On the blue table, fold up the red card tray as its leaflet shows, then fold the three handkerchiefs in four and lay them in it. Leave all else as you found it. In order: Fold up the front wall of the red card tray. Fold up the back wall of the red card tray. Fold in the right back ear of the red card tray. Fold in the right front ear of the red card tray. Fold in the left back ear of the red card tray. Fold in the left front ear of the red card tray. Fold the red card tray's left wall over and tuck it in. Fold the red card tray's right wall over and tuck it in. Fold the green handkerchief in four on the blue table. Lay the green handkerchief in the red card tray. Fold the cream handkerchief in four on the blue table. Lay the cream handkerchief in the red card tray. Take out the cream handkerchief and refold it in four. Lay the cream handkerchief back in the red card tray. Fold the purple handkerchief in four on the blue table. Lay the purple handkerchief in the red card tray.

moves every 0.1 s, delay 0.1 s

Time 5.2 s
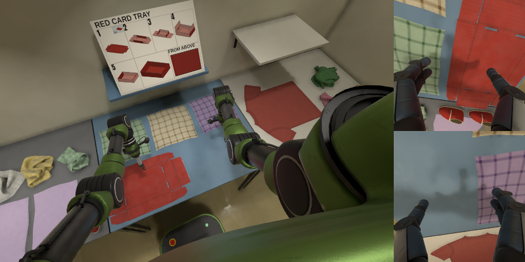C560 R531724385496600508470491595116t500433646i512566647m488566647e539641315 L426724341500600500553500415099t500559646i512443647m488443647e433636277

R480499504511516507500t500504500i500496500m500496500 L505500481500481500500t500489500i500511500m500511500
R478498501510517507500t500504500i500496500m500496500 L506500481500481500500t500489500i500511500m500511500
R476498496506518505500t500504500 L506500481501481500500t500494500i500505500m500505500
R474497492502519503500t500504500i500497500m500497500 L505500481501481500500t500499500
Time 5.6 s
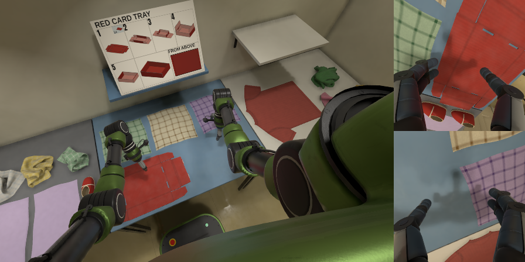C560 R524723386491598520491479597106t500438646i512561647m488561647e539645308 L428724334500600499571500430074t500546646i512455647m488455647e434643266

R473496488498520502500t500504500i500497500m500497500 L505501481500481500500t500495500i500504500m500504500
R473496486496521501500t500504500i500497500m500497500 L505501481500481499500t500485498i500512499m500512499
R472496484496521502500t500504500i500496500m500496500 L505501481500481499500t500497500i500502500m500502500
R472496483496520501500t500504500 L505500481500481500500t500503500
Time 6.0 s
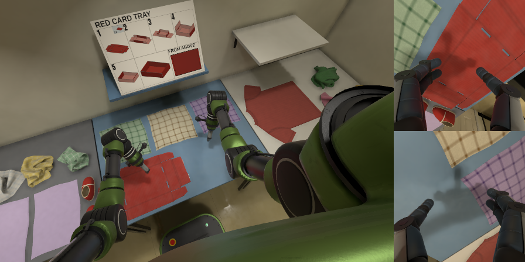C560 R514722382495598519516482597098t500442646i512558647m488558647e537646306 L430725328500600500585500448058t500537645i512462646m488462646e436648256

R471495482496520502500t500504500i500496500m500496500 L506500481500481500500i500495500m500495500
R472495482496520501500t500504500i500496500m500496500 L506500481500481500500
R472496482496521501500t500504500i500496500m500496500 L505500481500481500500
R472496483496521502500t500504500i500496500m500496500 L505500481501481500500
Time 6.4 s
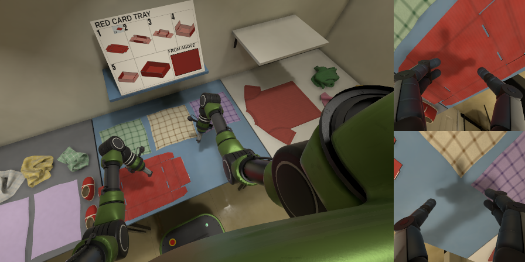C560 R504721376498599515540487591089t500447646i512553647m488553647e536648302 L432725322500600499595500469069t500544646i512457647m488457647e438651246

R471496484496521502500t500504500i500496500m500496500 L505501481501481500500
R472496483496520502500t500504500i500496500m500496500 L506501481500481500500
R472495483496520501500t500504500i500496500m500496500 L506500481500481500500
R472495483496520501500t500504500i500496500m500496500 L506500481500481500500
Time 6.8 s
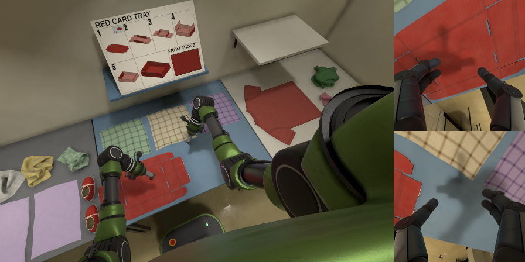C560 R494720371500599510561492579080t500452646i512549647m488549647e534649298 L434725316500600499600500492070t500544646i512457647m488457647e441654236

R472495483496521502500t500504500i500496500m500496500 L505501481500481500500
R472496482496521502500t500504500i500496500m500496500 L505501482500480500500
R472496483496521502500t500504500i500496500m500496500 L506501482501480500500
R473496483496520501500t500504500i500496500m500496500 L506500481501481500500
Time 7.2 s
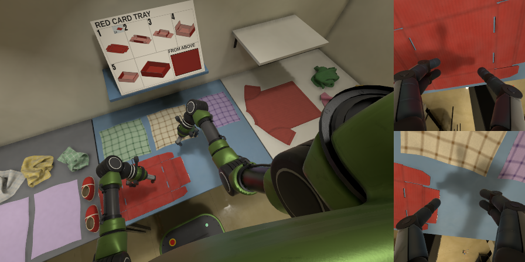C560 R486719366501600506577496563072t500456646i512545647m488545647e533650295 L435725311500600499599500513070t500544646i512457647m488457647e443655228

R475496484496518501500t500505500i500495500m500495500 L506500482500483500500
R478497486497516501500t500505500i500495500m500495500 L505500485500485500500
R483497489498513501500t500505500i500495500m500495500 L504500488500488500500
R488498492498510501500t500505500i500495500m500495500 L503500491500491500500
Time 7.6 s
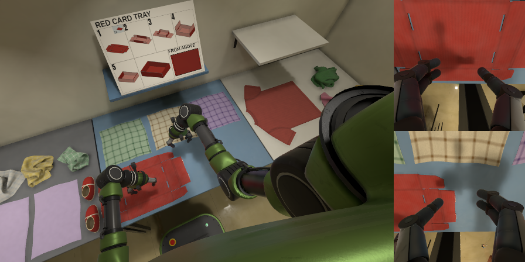C560 R477718361501600501589499545062t500461646i512540647m488540647e532651293 L437726305500600499594500533070t500544646i512457647m488457647e446655219

R493498495t500505500i500495500m500495500
Rt500505500i500495500m500495500
Rt500506500i500495500m500495500
Rt500506500i500495500m500495500
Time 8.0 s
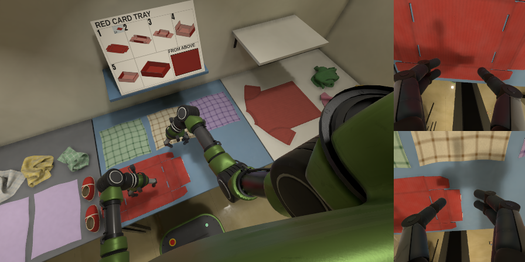C560 R474717359500600500592500539049t500468646i512534647m488534647e532651291 L438726304500600499592500539070t500544646i512457647m488457647e447655216

Rt500506500i500494500m500494500
Rt500506500i500494500m500494500
Rt500506500i500494500m500494500
Rt500506500i500494500m500494500
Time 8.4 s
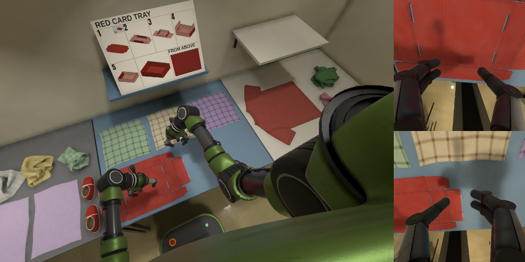C560 R474717359500600500592500539035t500475646i512527647m488527647e532651291 L438726303500600499592500539070t500544646i512457647m488457647e447655216

R501499498t500506500i500494500m500494500 L500499498
Rt500506500i500494500m500494500
Rt500506500i500494500m500494500
Rt500506500i500494500m500494500
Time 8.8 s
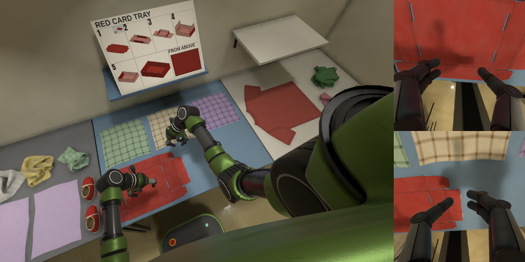C560 R475717359500600500592500539021t500482646i512520647m488520647e532651291 L438725303500600499592500539070t500544646i512457647m488457647e447655215

Rt500506500i500494500m500494500
Rt500505500i500494500m500494500
Ri500494500m500494500 L501500499
R500503499t500504499i500497499m500497499e500503501 L501503499e500503500
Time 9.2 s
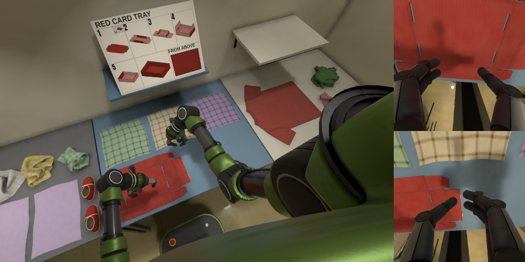C560 R475717359500600500592500539008t500488646i512513647m488513647e532651291 L438726303500600499592500539070t500544646i512457647m488457647e447655215

R500510499t500501500i500497500m500497500e500510501 L501510499e500510500
R500519499i500498500m500498500e500518501 L500519499e500519500
R501526500t500499500e500524501 L500526499e500524501
R501530500e500526501 L500530500e500526501
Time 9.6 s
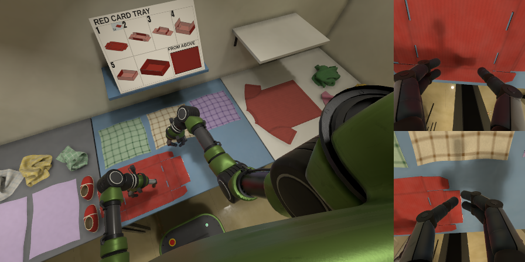C560 R475718359500600500592500539004t500490646i512511647m488511647e532651291 L438726303500600499592500539070t500544646i512457647m488457647e447655216

R500529500e500526501 L500529500e500526501
R500523499e500526500 L501523500e500526500
R500514499e500521499 L501514499e500521499
hold
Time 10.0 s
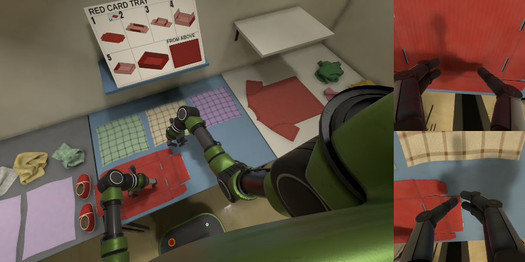C560 R475718359500600500592500539004t500489646i512510647m488510647e532651291 L438726303500600499592500539070t500544646i512457647m488457647e447655215

hold
hold
hold
L499501499
L497502499501500500500
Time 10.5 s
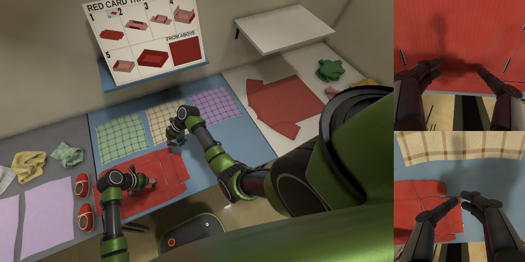C560 R475717359500600500592500539004t500489646i512510647m488510647e532651291 L438725303500600499592500539070t500544646i512457647m488457647e447655215

L496504498
L495504497
L495504497
L497504498
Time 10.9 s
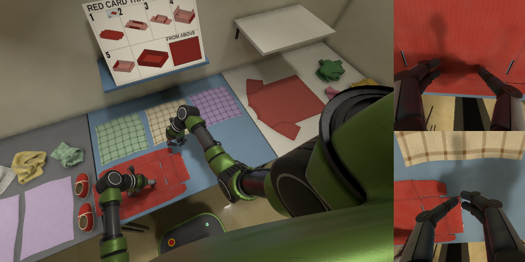C560 R475717359500600500592500539004t500489646i512510647m488510647e532651291 L436727303500600500592500539070t500544646i512457647m488457647e447655215

L499503499
L500503500
L500503500
L500503499
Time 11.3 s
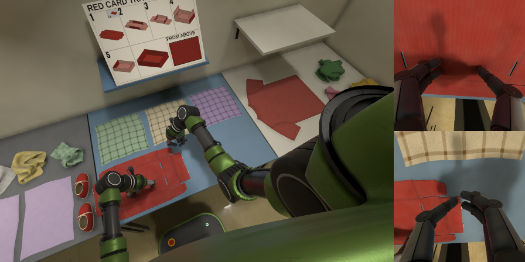C560 R475717359500600500592500539004t500489646i512510647m488510647e532651291 L436728303500600500592500539070t500544646i512457647m488457647e447655216

L500503499
L500503499
L500499499
hold
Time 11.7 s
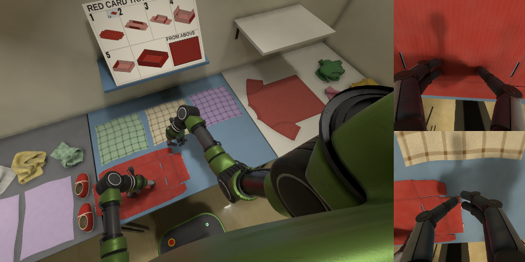C560 R475717359500600500592500539004t500489646i512510647m488510647e532651291 L435729303500600500592500539070t500544646i512457646m488457646e447655216

hold
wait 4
L501501499
L501502500
L500503500
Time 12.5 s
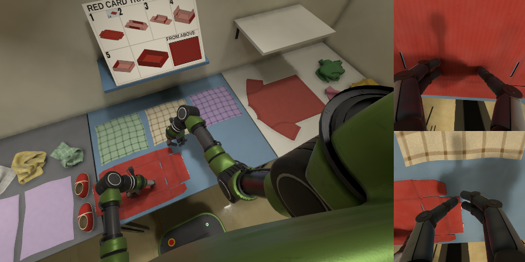C560 R475717359500600500592500539004t500489646i512510647m488510647e532651291 L436729302500600500592500539070t500544646i512457646m488457646e447655216

hold
hold
hold
hold
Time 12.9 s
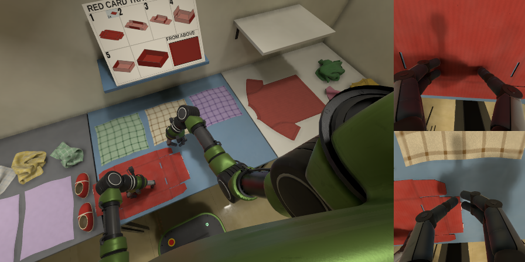C560 R474717359500600500592500539004t500489646i512510647m488510647e532651291 L435729303500600500592500539070t500544646i512457646m488457646e447655216

L500502499
L502502499i500500501
L503502500m500500501
L507502500
L510502500t500501500
L514502500i500503500m500503500
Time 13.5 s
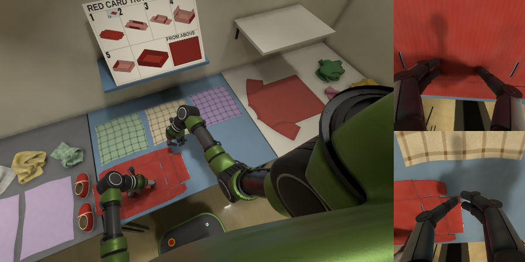C560 R475717359500600500592500539004t500489646i512510647m488510647e532651291 L437729303499600500592501539072t500544646i512455647m488454647e447655216

L517502499t500497500i500502500m500503500
L519502499t500494500i500505500m500506500
L520502499t500492499i500507499m500507499
L520502500t500496500m500507500
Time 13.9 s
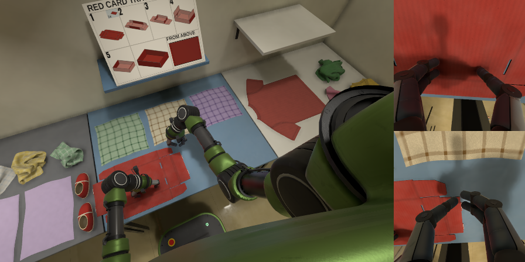C560 R475717359500600500592500539004t500489646i512510647m488510647e532651291 L442729303499600500592501539066t500539645i512456647m488456647e447654214

L520502500t500501500i500504500m500504500
L519502500t500504500i500500501m500501500
L519503500t500505500
L519503500t500505500i500498500m500500501
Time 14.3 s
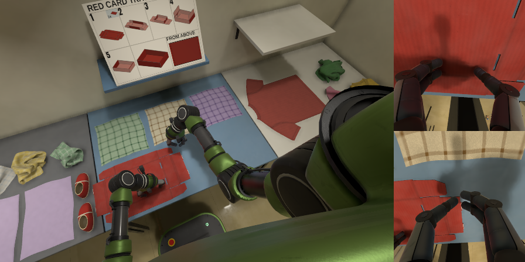C560 R475717359500600500592500539004t500489646i512510647m488510647e532651291 L448729304499600500592501539062t500538645i512459647m488459646e446654214

L520503499
L519502499m500499500
L519503499t500502501i500501500
L519502499
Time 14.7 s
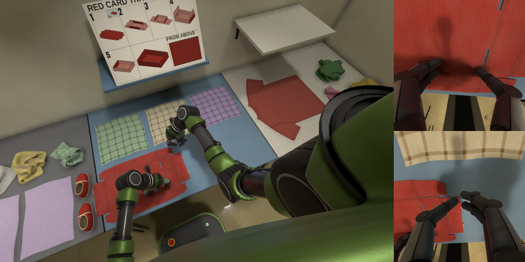C560 R475717359500600500592500539004t500489646i512510647m488510647e532651291 L454729305499600500592501538068t500541645i512458646m488454646e445654214

L519503499
L519503499t500503500
L519503500
L519503500
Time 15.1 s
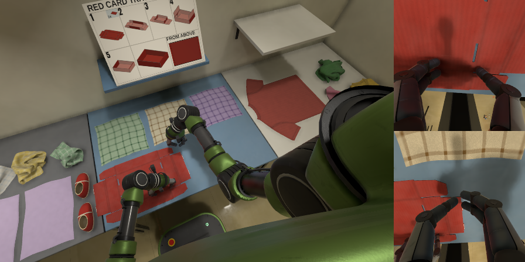C560 R475717359500600500592500539004t500489646i512510647m488510647e532651291 L461729305500600500592500539068t500541645i512456646m488456646e445654214

L517502499
L514502499
L511503499
L507503499
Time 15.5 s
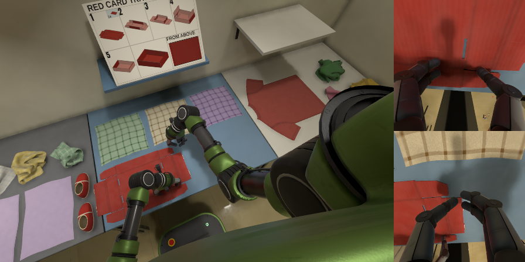C560 R475717359500600500592500539004t500489646i512510647m488510647e532651291 L465729305499600500592500539069t500542645i512456646m488456646e444654214

hold
hold
L500499499500500500500
L499499499t500505501i500498501m500498501
L497498498500500499500t500515502i500489502m500489502
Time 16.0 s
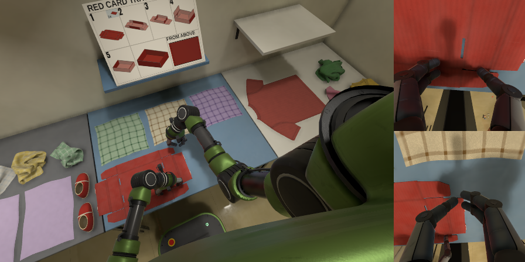C560 R475717359500600500592500539004t500489646i512510647m488510647e532651291 L467729306499600500592500539069t500543645i512457646m488457646e444654214

L493494498t500526501i500475501m500475501
L488491498t500526499i500473499m500473499
L483491500
L478493501t500509498i500491498
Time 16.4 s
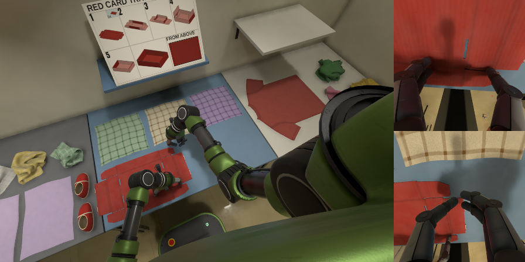C560 R475717359500600500592500539004t500489646i512510647m488510647e532651291 L464727305500600500592500539121t500569646i512432648m488432648e444654213

L475497502
L474498502t500502500
L474499502i500499500m500499500
L474499502
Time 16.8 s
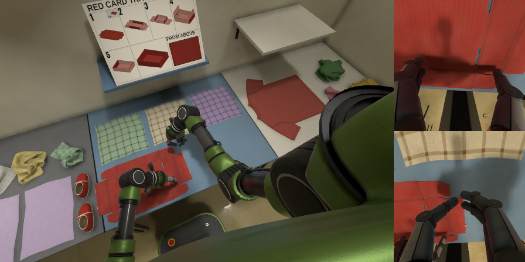C560 R475717359500600500592500539004t500489646i512510647m488510647e532651291 L455726306501600500592499539126t500575645i512427646m488427646e445654214

L473500502
L473500501
L473499502
L473499502
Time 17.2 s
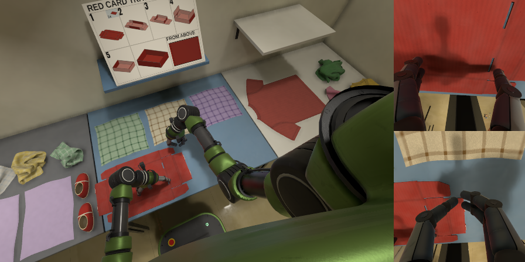C560 R475717359500600500592500539004t500489646i512510647m488510647e532651291 L446726307501600500592499539126t500575646i512426646m488426646e446655217

L473499502
L473500502
L474500502
L473499502
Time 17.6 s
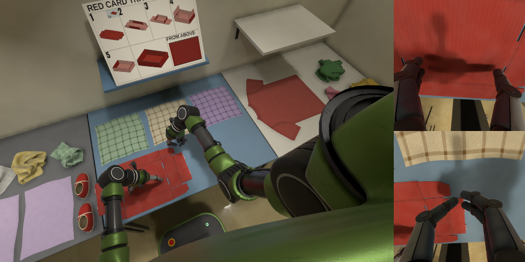C560 R475717359500600500592500539004t500489646i512510647m488510647e532651291 L436726308501600501592499539126t500575646i512426646m488426646e445655220

L474500501
L475501501
L478504502
L482507501
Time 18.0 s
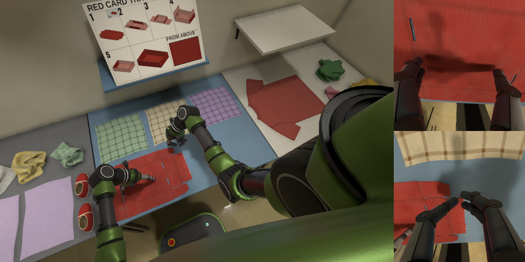C560 R475717359500600500592500539004t500489646i512510647m488510647e532651291 L428726309501600501592499539126t500575646i512426646m488426646e444655223

L487508500
L492507500
hold
L499502499
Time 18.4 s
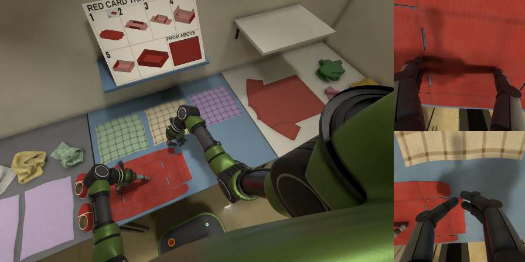C560 R475717359500600500592500539004t500489646i512510647m488510647e532651291 L423728309501600500592499539126t500575646i512426646m488426646e443655226

hold
hold
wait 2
L500501499
L500502499
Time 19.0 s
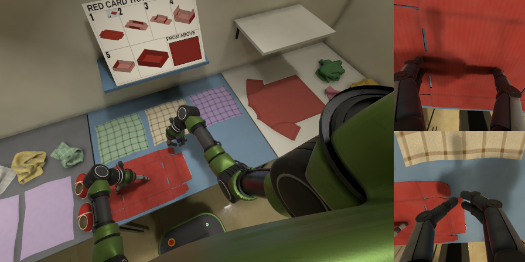C560 R475717359500600500592500539004t500489646i512510647m488510647e532651291 L422729309500600500592500539126t500575646i512426646m488426646e443655226

L500503500
L501504500
L501503499
L500502499
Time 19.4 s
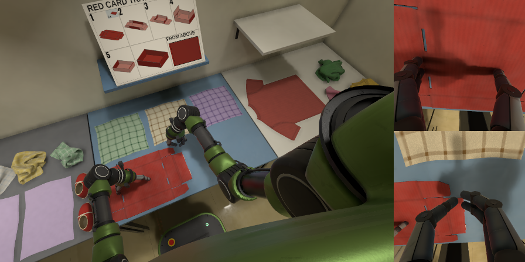C560 R474717359500600500592500539004t500489646i512510647m488510647e532651291 L422730309500600500592500539126t500575645i512425646m488425646e442655227

L500502499i500501501
Lm500501501
Li500502501
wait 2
L502502499
L504502499
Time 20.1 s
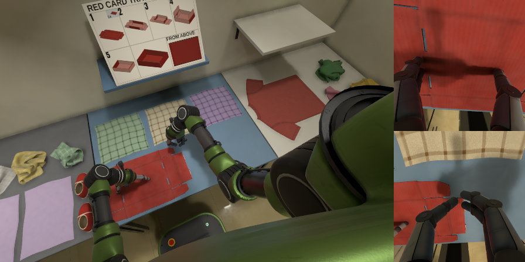C560 R474717359500600500592500539004t500489646i512510647m488510647e532651291 L422730309500600500592500539126t500575645i512425647m488425647e443655226

L507502499500501499500
L511502499m500502501
L515502499i500503501m500503501
L517502499
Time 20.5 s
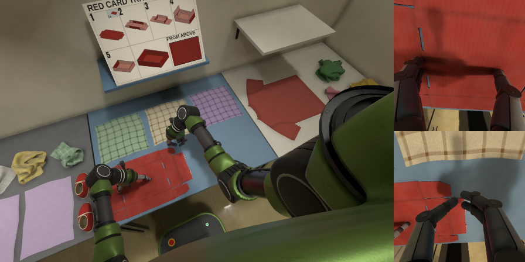C560 R475717359500600500592500539004t500489646i512510647m488510647e532651291 L425730309500600500593500538126t500575646i512425646m488424646e443655226

L516502499m500504501
L512502499i500504501m500504501
L509502499m500504501
Lm500504501
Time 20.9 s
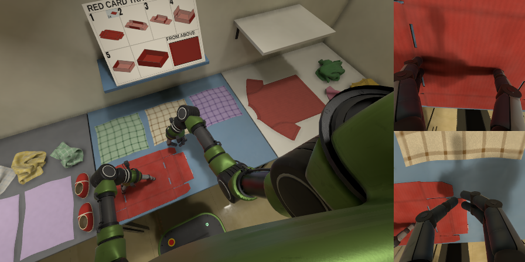C560 R475717359500600500592500539004t500489646i512510647m488510647e532651291 L429730310500600500593500538126t500575645i512426646m488425646e444655224

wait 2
Rt500499500
Rt500491503i500509503m500509503
Rt500470507i500529506m500530506 Li500504502m500504502
Rt500454503i500545503m500545503
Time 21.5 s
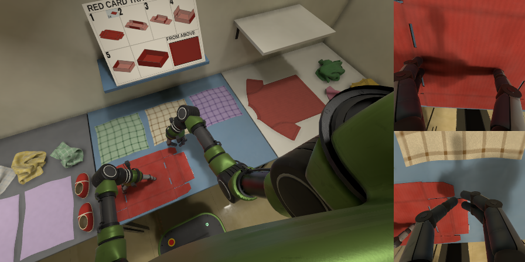C560 R475717359500600500592500539013t500484647i512515649m488515649e532651291 L430730310500600500593500538126t500575645i512426646m488426646e444655224

Rt500447497i500544499m500544499
Rt500462494i500539494m500539494
hold
hold
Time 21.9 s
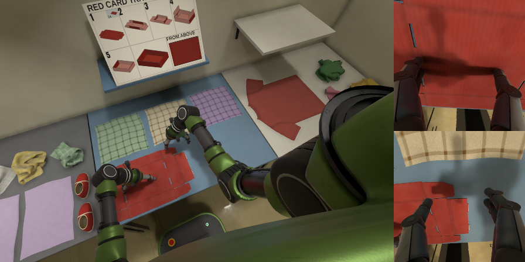C560 R475717359500600500592500539120t500429647i512566649m488566649e532651291 L430730310500600500593500538126t500575645i512426646m488426646e444655224

hold
R499500499500501500500t500503499i500497499m500497499
R498500499500503500500t500512500i500489500m500488500
R496501499500506500500i500489500
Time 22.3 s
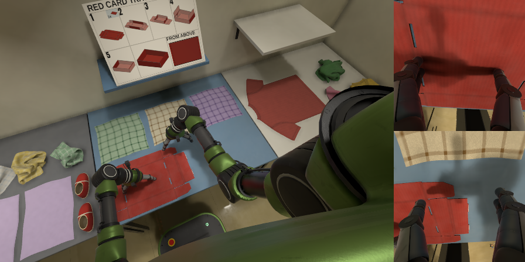C560 R474717359500600500592500538126t500427646i512570647m488571647e532651291 L430730310500600500593500538126t500575645i512426646m488426646e444655224

R494501499500508500500t500510499i500489499m500489499
R492502498500510500500t500510499i500489499m500490499 Lm500504502
R491502498500511500500t500510500i500489500m500489500
R491503498500512500500t500512500i500488500m500488500
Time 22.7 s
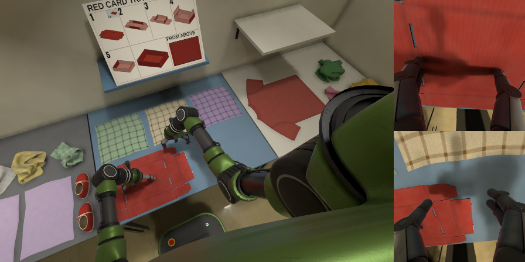C560 R472718359500600499596500529096t500442646i512555646m488556646e532651290 L430730310500600500593500538126t500575645i512426646m488426647e444655224

R490503498501512500500t500512499i500487496m500488497 Li500504502
R490503498501512500500t500511495i500488492m500488493
R490502498501512501500t500512489i500487485m500487486
R490502498500512501500t500513485i500488488m500488487
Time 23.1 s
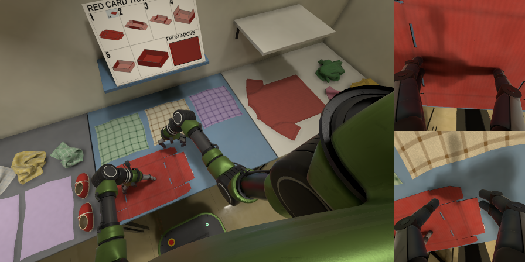C560 R468719358501600500599499515066t500457643i512539641m488540642e532651289 L430729310500600500593500538126t500575645i512426647m488426647e444655224

R490503498500512500500t500512488i500489492m500489491
R490503498500512500500t500511493i500496497m500496496
R490503498500512500500t500503498i500496499m500497499 L501503499
R490502498500512500500t500501500i500499500m500499500
